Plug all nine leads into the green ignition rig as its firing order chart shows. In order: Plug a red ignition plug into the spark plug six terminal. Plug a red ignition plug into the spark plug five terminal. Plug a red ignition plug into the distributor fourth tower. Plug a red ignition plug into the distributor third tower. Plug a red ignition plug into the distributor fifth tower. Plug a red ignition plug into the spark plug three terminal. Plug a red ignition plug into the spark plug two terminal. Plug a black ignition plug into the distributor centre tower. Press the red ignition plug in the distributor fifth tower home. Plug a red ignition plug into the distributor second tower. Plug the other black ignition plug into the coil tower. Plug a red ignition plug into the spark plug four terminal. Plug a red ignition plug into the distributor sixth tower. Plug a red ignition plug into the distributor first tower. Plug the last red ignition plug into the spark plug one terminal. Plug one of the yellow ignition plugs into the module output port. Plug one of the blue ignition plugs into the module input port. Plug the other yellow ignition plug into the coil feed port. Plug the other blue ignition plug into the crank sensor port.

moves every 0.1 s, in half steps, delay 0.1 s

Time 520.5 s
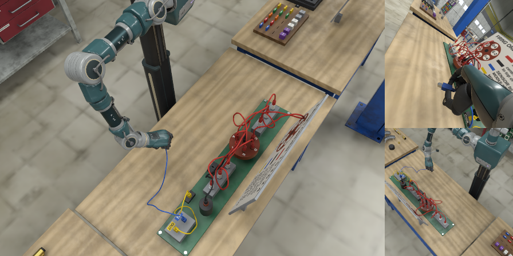C558 R458810424522598500589480541003t517533606i519558609m507544563r490543556l478542551e406691431

R554500497469490479500
R554500495469490479500
R554498493469490479500t504518490m500501500
R556498493469490479500
R558498491467490480500
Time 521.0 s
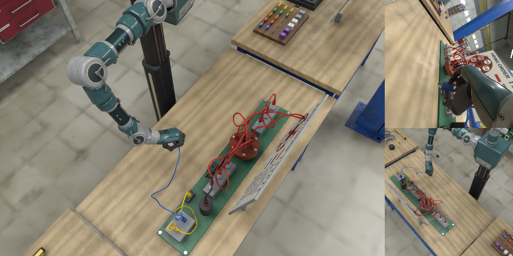C558 R474809421541588477580478555003t518533607i519558609m507545563r490543556l478542551e407695429

R558500489467490480500
R558498489469490479500
R558498489469490479500
R557498487467490480500
R555500485467492482500
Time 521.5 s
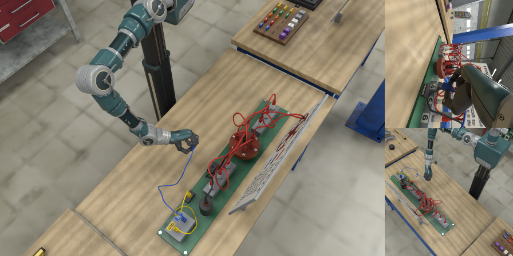C558 R488809418557571459572481567003t518533607i519557609m507545563r490543556l478542551e411701427

R555504483467492482500
R557514483467490482500
R555524481467490484500
R547536482471492489500
R535544484476494495500
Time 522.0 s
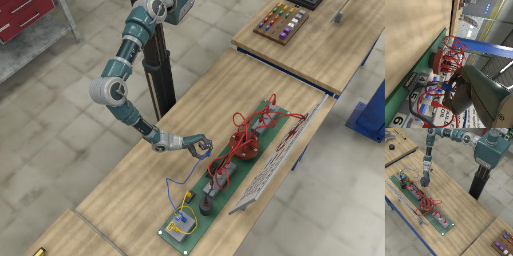C558 R505813411572545447562493578003t518533607i519557609m507545563r490543556l478542551e421717425

R522542489484498499500
R510536494490500502500
R502524498
R498514500e514510499
R498506502
